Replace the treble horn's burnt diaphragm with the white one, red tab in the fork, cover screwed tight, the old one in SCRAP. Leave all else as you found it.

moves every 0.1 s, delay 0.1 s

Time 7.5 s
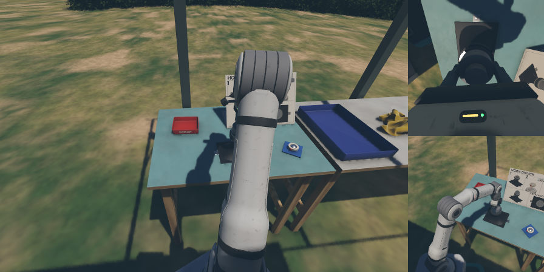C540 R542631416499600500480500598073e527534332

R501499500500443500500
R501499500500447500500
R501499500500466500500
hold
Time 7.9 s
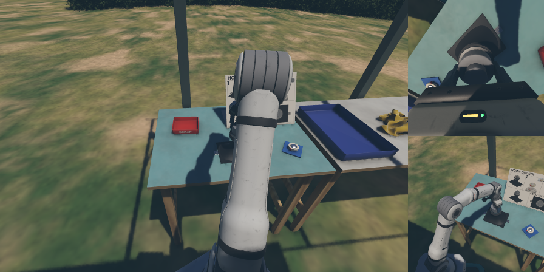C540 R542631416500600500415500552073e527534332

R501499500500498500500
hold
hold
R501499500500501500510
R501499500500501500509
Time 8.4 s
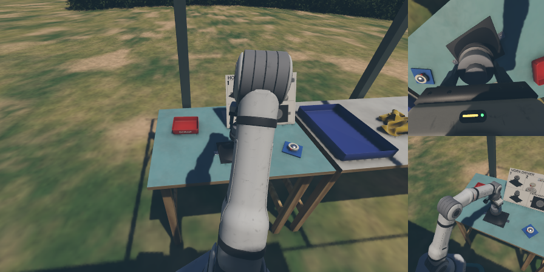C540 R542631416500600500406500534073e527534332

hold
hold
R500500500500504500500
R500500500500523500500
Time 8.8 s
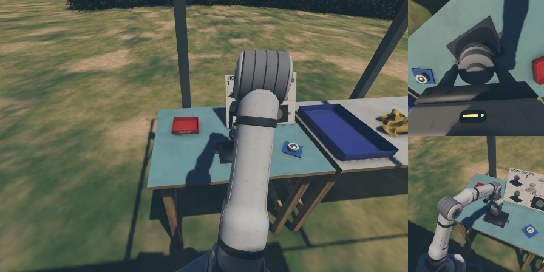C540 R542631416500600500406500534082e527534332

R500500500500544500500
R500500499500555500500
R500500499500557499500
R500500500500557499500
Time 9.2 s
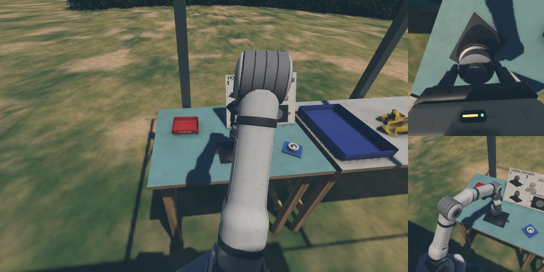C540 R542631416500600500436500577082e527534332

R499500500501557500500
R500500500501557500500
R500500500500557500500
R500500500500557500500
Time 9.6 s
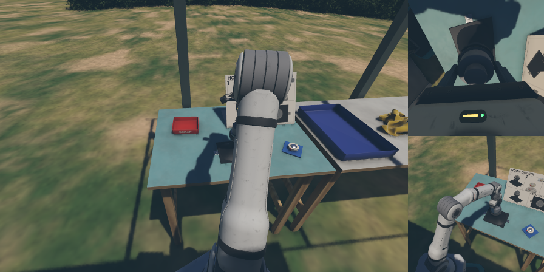C540 R542631416500600500514500599082e527534332

R500500500500558500500
R500499499500558500500
R500500500500557500500
R500500500500557499500
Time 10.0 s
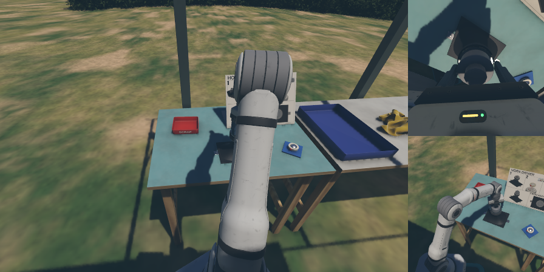C540 R542631416500600500583500556082e527534332

R500500500501557499500
R500500500501557500500
R500500500501557500500
R500499500500557500500
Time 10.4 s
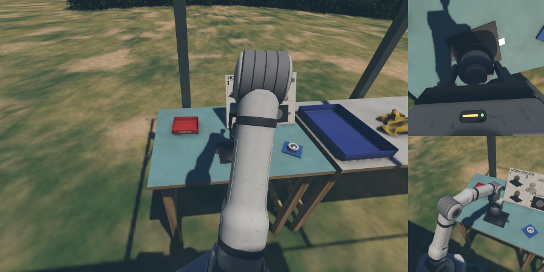C540 R542631416500600500597500476082e527534332

R500499500500557500500
R500500500501557500500
R500500500501557500500
R500500500500557500500
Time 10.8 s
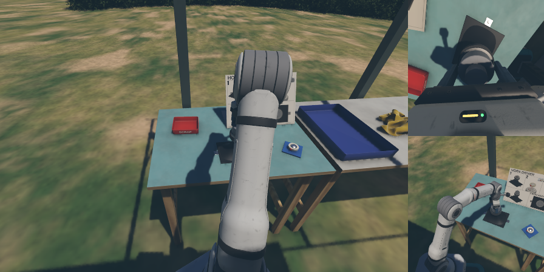C540 R542631416500600500548500412082e527534332

R500500500500554500500
R500500500500534500500
R500499499500513500500
hold
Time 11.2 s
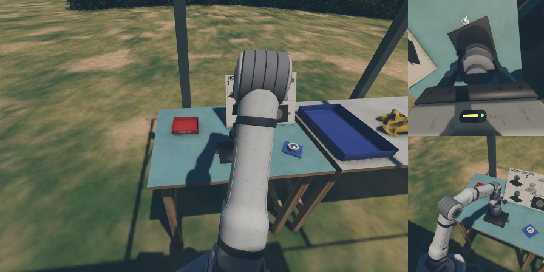C540 R542631416500600500480500402082e527534332

R501500500500500500460
R500500500500500500460
R500500500500500500460
R500500501501499500460
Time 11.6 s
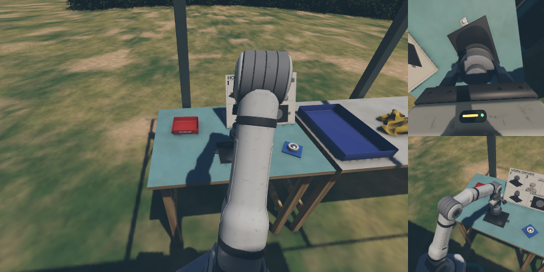C540 R542631416500600500477500403076e527534332

R500500501501496500490
R500500501500477500490
R500500501500456500490
R500500501500444500500
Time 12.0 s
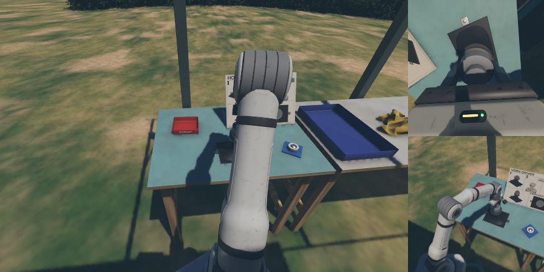C540 R542631416500600499490499400073e527534332

R500500500500442500500
R500500500500443500500
R500500500499443500500
R500500500499443500500
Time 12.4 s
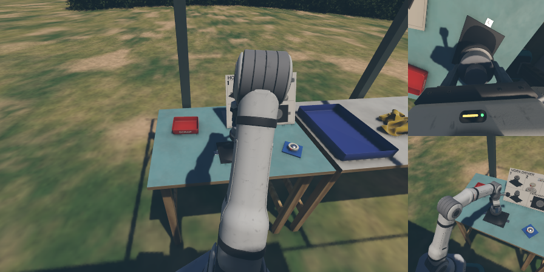C540 R542631416500600500566500425073e527534332

R500500499499443500500
R500500499499443500500
R501500499498442500500
R501500499498442500500
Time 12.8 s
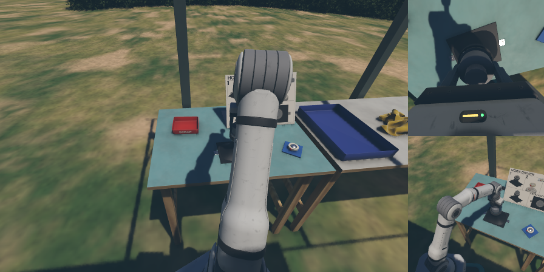C540 R542631416500600501599500488073e527533332

R501500499499443500500
R502500499499443500500
R502500499499443499500
R502500500499443499500
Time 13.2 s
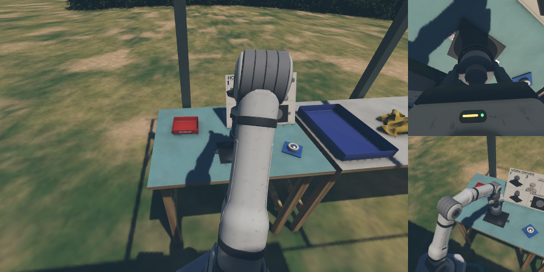C540 R542631416500600501568500573073e527533332

R502500500499443499500
R502500500499443499500
R502500500499443499500
R502500500499443499500
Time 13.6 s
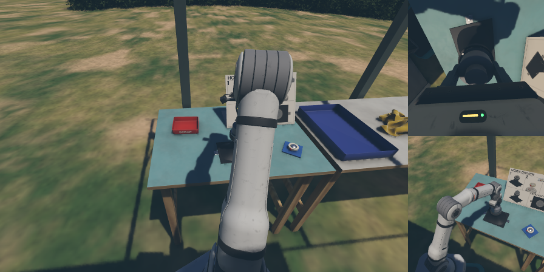C540 R542631416499600501492499600073e527533332

R502500501499443499500
R502500501499443499500
R502500501499446499500
R502500501499465498500
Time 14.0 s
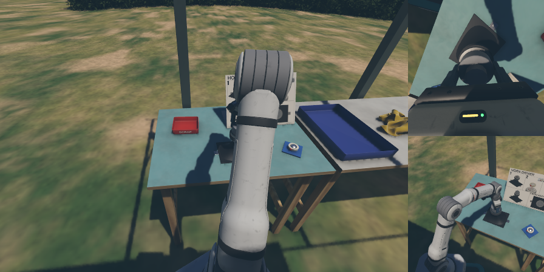C540 R542631416499600501428499569073e527533332

hold
hold
hold
R502500502500500499510
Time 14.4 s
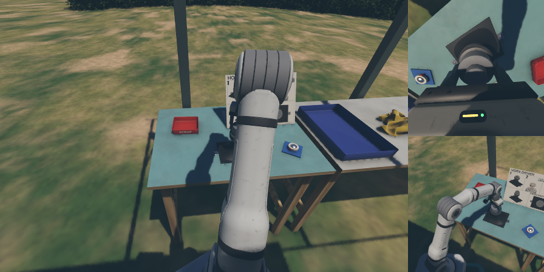C540 R542631416499600500406499534073e527533332

hold
hold
R500500500
R499499499500513499500
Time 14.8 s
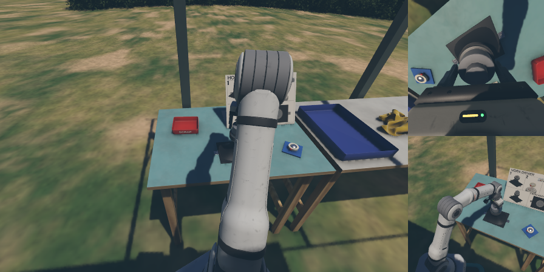C540 R542631416499600500406499534083e527534332

R500500499500535499500
R500500500500551500500
R500500500500557500500
R500500500500557500500
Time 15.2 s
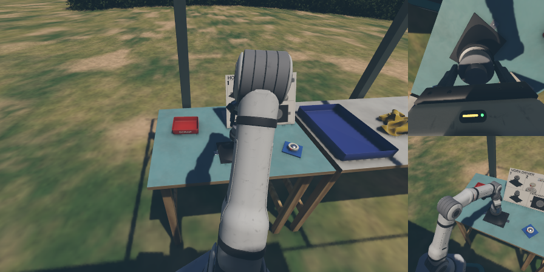C540 R542631416500600500436500577083e527534332

R500500500500557500500
R500500500500557500500
R500500500500557499500
R500499500500557499500
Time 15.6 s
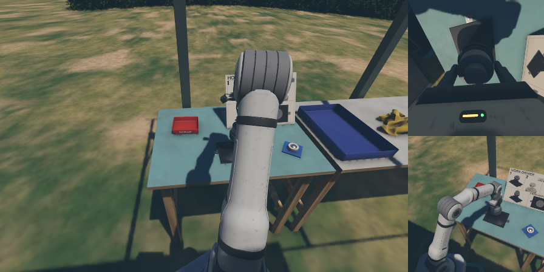C540 R542631416500600500514500599083e527534332

R500499500501557500500
R501500500501558500500
R500500499500558500500
R500500500500557500500
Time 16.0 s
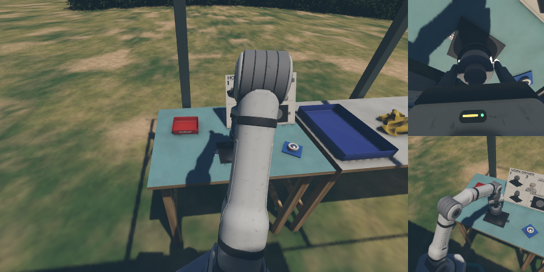C540 R542631416500600500583500556083e527534332

R500500500500557500500
R500500500501557500500
R500500500501557500500
R500499500500557500500
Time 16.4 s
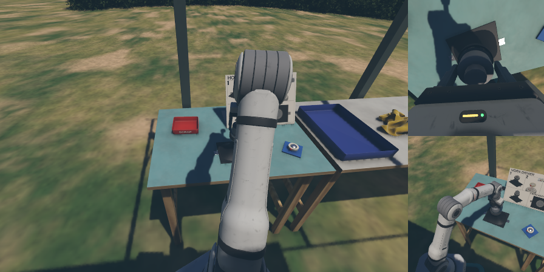C540 R542631416500600500597500476083e527534332

R500499500500557500500
R500500500500557500500
R500500499500557500500
R500500500500557500500
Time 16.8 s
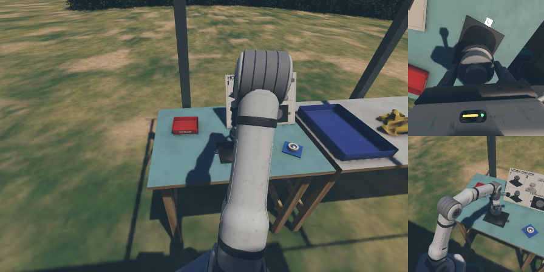C540 R542630416500600500548500412083e527534332

R500500500501557499500
R500500500501545499500
R500500500500523500500
R500500500
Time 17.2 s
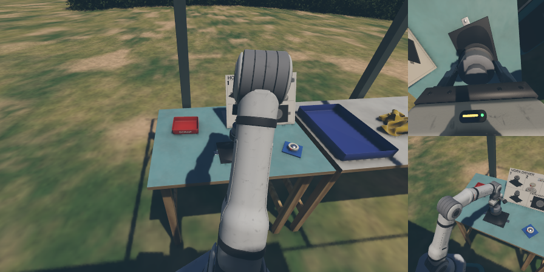C540 R542631416500600500479500402083e527534332

hold
R500499499500500500460
R500499500500500500460
R500500500500500500460
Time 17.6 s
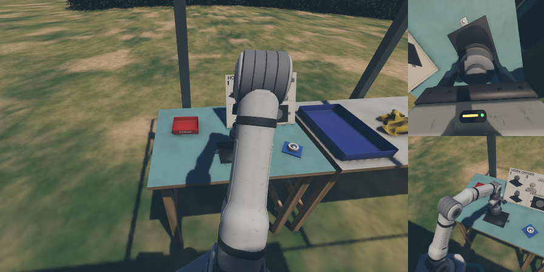C540 R542630416500600500477500403081e527534332

R500500500500500500460
R500500501501500500490
R500500501501500500490
R500500501500487500490
R500500501500465500500
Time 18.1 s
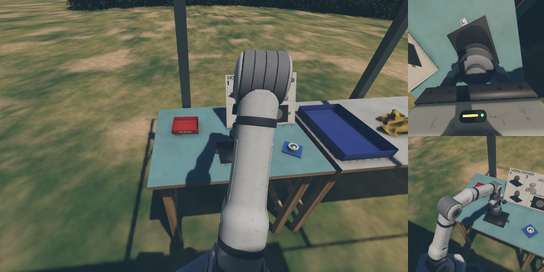C540 R542630416500600499477499403073e527534332

R500500501500449500500
R500500501500443500500
R500500500500442500500
R500500500499442500500
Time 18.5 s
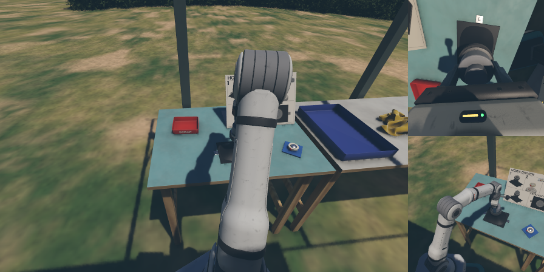C540 R542630416500600500539500408073e527534332

R500500500499443500500
R500500500499443500500
R501500500499443500500
R501500500499443500500
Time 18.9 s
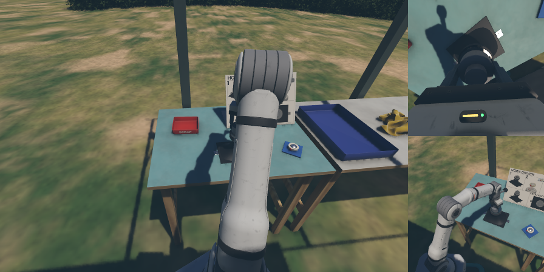C540 R542630416500600501591500458073e527533332

R501500500498443500500
R501500499498443500500
R501500500499442500500
R501500500499442500500
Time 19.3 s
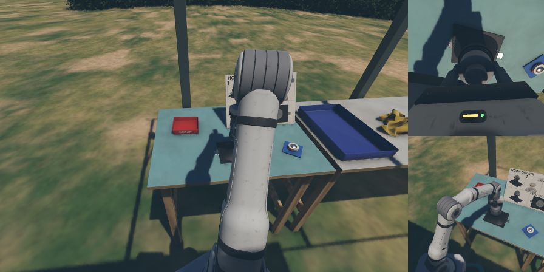C540 R542630416500600501588500548073e527533332

R502500500499443500500
R502500500499443499500
R502500500499443499500
R502500500499443499500
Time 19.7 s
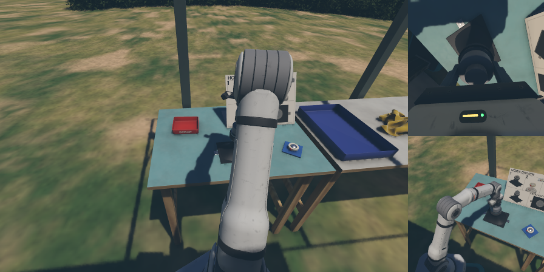C540 R542630416500600501523499597073e527533332

R502500500499443499500
R502500500499443499500
R502500501499443499500
R502500501499443499500
